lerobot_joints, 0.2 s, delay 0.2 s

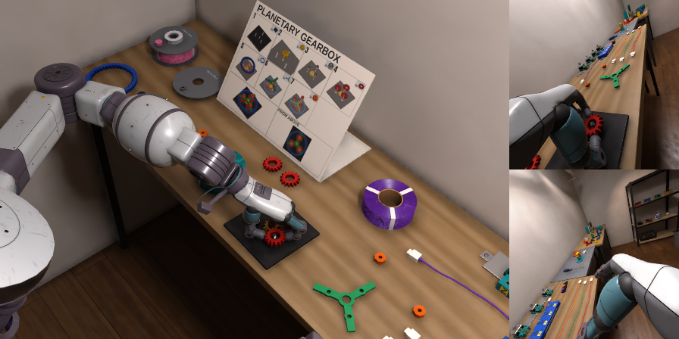R joints 20 104 34 138 -127 90 -27, 647 -413 274, 77 14 -62, 16 -99 -2, 119, tips 21 -14 152, 30 130 154, 6 130 155. L joints 113 61 -79 124 60 -55 37, 705 144 17, 12 -8 -99, -83 53 -15, 25, tips 25 -27 133, 25 -89 135, 9 -56 78. Torso joints 290. Base. Camera 318 -625 1143, 27 63 -72, 92 -39 0
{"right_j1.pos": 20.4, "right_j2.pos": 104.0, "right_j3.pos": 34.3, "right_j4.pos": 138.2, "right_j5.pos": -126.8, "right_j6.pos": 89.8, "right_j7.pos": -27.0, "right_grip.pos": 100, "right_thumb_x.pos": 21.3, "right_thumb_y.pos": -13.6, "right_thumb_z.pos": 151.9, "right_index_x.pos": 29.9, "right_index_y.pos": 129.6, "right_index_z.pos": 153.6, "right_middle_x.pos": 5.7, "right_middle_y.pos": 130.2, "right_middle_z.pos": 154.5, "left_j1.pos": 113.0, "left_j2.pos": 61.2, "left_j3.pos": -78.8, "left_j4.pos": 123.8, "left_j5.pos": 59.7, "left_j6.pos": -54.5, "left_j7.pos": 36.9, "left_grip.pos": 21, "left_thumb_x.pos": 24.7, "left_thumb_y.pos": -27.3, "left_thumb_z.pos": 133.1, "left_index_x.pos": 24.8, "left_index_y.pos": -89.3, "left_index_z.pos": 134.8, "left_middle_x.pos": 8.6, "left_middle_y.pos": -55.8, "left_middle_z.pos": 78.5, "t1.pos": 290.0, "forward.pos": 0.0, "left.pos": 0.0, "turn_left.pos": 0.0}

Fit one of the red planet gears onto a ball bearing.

{"right_j1.pos": 20.4, "right_j2.pos": 104.0, "right_j3.pos": 34.3, "right_j4.pos": 138.2, "right_j5.pos": -126.8, "right_j6.pos": 89.8, "right_j7.pos": -27.0, "right_grip.pos": 100, "right_thumb_x.pos": 21.2, "right_thumb_y.pos": -13.5, "right_thumb_z.pos": 151.9, "right_index_x.pos": 30.0, "right_index_y.pos": 129.5, "right_index_z.pos": 153.6, "right_middle_x.pos": 5.7, "right_middle_y.pos": 130.2, "right_middle_z.pos": 154.5, "left_j1.pos": 113.3, "left_j2.pos": 61.1, "left_j3.pos": -78.8, "left_j4.pos": 123.4, "left_j5.pos": 61.3, "left_j6.pos": -54.5, "left_j7.pos": 35.2, "left_grip.pos": 8, "left_thumb_x.pos": 25.4, "left_thumb_y.pos": -35.1, "left_thumb_z.pos": 131.4, "left_index_x.pos": 25.7, "left_index_y.pos": -80.7, "left_index_z.pos": 132.6, "left_middle_x.pos": 8.6, "left_middle_y.pos": -55.3, "left_middle_z.pos": 79.0, "t1.pos": 290.0, "forward.pos": 0.0, "left.pos": 0.1, "turn_left.pos": 0.0}
